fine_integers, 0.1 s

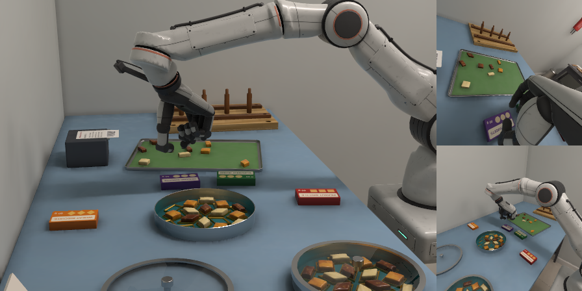R 671 -139 87, 9 -3 -100, -73 -69 -5, 17, tips 24 40 154, 25 93 156, 9 62 105, -14 57 94, -31 55 85. Base. Camera 777 1225 526, -14 -94 -30, -99 15 0
67101,-13895,8720,-28712,12404,-1542,1676,2434,3954,15444,2462,9319,15621,913,6202,10548,-1435,5718,9370,-3064,5521,8484,0,0,0

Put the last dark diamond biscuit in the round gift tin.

67865,-19415,8609,-29260,11341,-1945,1647,2441,3963,15444,2459,9310,15611,912,6210,10568,-1439,5724,9311,-3031,5511,8485,-14,18,2
